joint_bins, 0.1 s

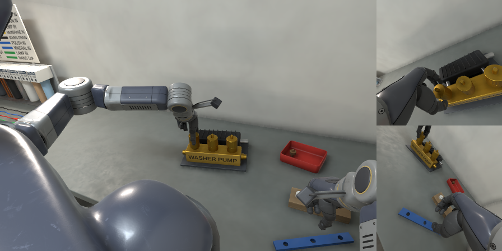R joints 83 61 -70 103 78 -80 -23, 447 -339 96, 0 0 -100, 84 54 0, 27, tips 15 26 124, 24 68 126, 6 68 125, -10 40 67, -21 39 60. L joints 18 92 -94 79 56 -87 94, 597 90 109, 1 -1 -100, -86 -51 0, 43, tips 15 -18 125, 24 -75 125, 6 -76 125, -10 -40 66, -22 -40 59. Torso joints 587. Base. Camera -1 -334 594, 69 51 -51, 54 -84 -11

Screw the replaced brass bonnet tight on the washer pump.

128 128 128 128 128 128 128 70 128 128 128 128 128 128 128 128 128 128 128 128 128 128 128 112 125 133 103 131 105 154 88 128 126 128 128 130 128 128 130 128 128 128 128 128 128 128 128 128 128 128
